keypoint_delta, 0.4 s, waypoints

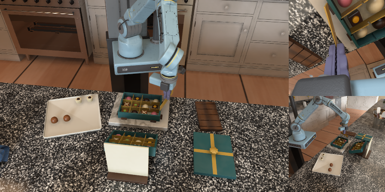R 97 656 767, 0 100 1, -87 0 49, 1. Base. Camera 761, 0 65 76, 100 0 0

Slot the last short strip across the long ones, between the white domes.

R448506506498499507503499493 B500500500
